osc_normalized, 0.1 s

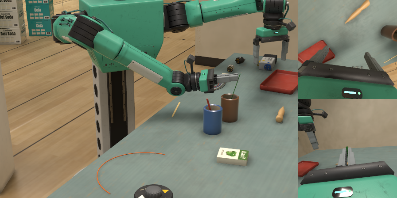R 641 229 163, 50 86 15, 87 -50 0, 5. L 559 425 183, 0 0 -100, 0 -100 0, 110. Camera 2078 -620 738, -87 32 -37, 35 94 -2

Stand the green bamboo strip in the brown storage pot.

[0.004, -0.002, -0.027, 0.000, 0.000, 0.000, 1.00, 0.000, 0.000, 0.000, 0.000, 0.000, 0.000, -1.00]
